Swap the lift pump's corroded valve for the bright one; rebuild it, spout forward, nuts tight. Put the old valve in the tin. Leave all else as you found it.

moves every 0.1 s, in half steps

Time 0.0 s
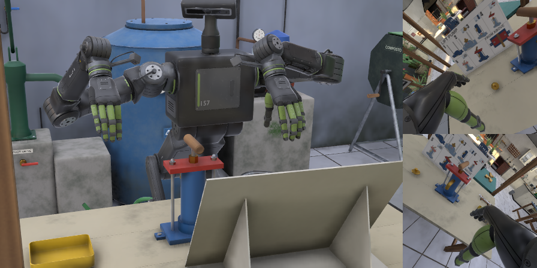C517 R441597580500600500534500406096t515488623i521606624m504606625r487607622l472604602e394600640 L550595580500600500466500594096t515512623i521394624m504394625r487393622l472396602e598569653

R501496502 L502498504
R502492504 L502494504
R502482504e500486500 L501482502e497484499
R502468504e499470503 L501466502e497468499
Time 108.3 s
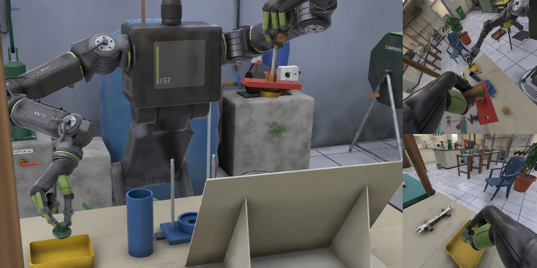C517 R425624501535582455421500438002t515535624i516558625m507545563r490543556l478542551e371580589 L543535556500600500595500533000t515459623i524447624m505450623r490457556l478458551e577525625

hold
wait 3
R503496505
hold
hold
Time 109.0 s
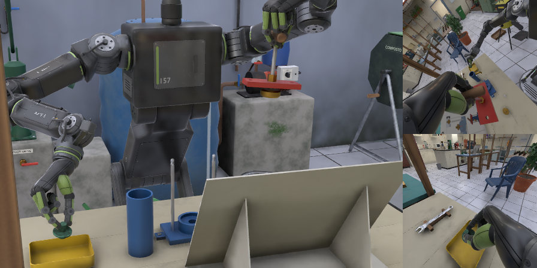C517 R425624501535582455421500438002t515535624i516558625m507545563r490543556l478542551e371580589 L543535556500600500595500533000t515459623i524447624m505450623r490457556l478458551e577525625

hold
R498504501
R496514497
R495526496
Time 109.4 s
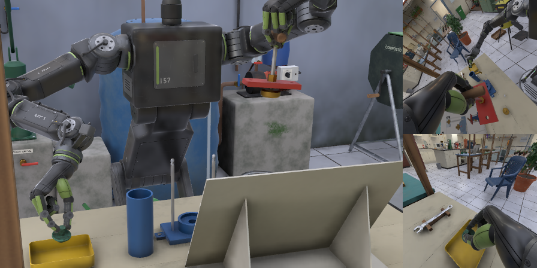C517 R424626501535582455421500438002t515535624i516558625m507545563r490543556l478542551e371580589 L543535556500600500595500533000t515459623i524447624m505450623r490457556l478458551e577525625

R495534496
R496534497
R498528501500500500500e507506496
R500526504
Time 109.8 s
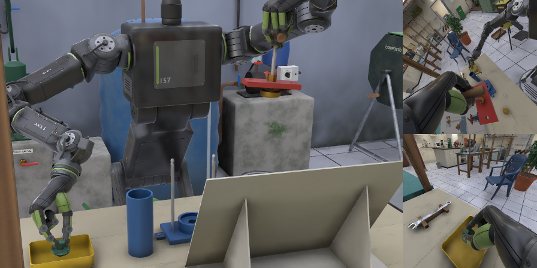C517 R423634500535582455421500438002t515535624i516558625m507545563r490543556l478542551e372583589 L543535556500600500595500533000t515459623i524447624m505450623r490457556l478458551e577525625

R502524504
R502518504
R501510502
R500508504i502489496
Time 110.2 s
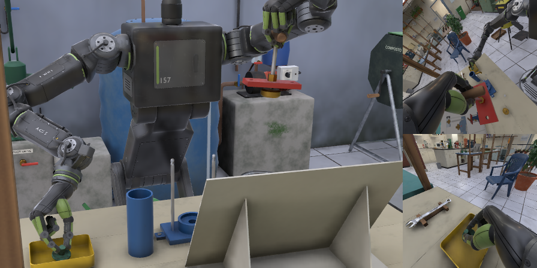C517 R424637499535582454421499438002t516535624i516558625m507545563r490543556l478542551e373584589 L543535557500600500595500533000t515459623i524447624m505450623r490457556l478458551e578525625

hold
hold
hold
Rt500507498i501494498
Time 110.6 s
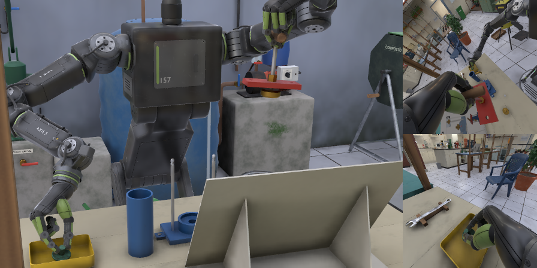C517 R424637499535582454421499438001t516536624i516559625m507545563r490543556l478542551e373584589 L543535556500600500595500533000t515459623i524447624m505450623r490457556l478458551e577525625

Rt499500500i500499500
Rt500498500i500502500
R499504503t500496500i500504500
Rt499491500i499508500m500500502r500499502l500499501
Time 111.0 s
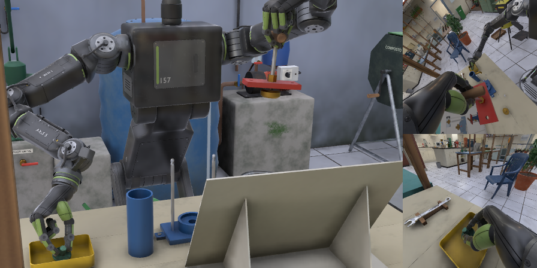C517 R424638500535582455421500438005t516533624i516561625m507545563r490543556l478542551e373585589 L543536556500600500595500533000t515459623i524447624m505450623r490457556l478458551e577525625

Rt499490500i499509500m500497504r500497503l501498505
Rm500499505r500499505l500499503
Rt499498500i499502500m500498508r500499503l501498506
R500486504m500500506r500501504
